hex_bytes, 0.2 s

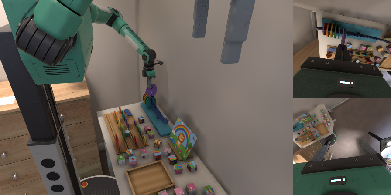R 96 89 309, 0 100 0, 11 0 -99, 110. L 6 657 1244, 0 100 0, 35 0 -94, 5. Base. Camera 889, -1 52 86, 100 2 0

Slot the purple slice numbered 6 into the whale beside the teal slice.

8007FC7FF80080080000080C7F686F7FC7FE7F5FFF800800800
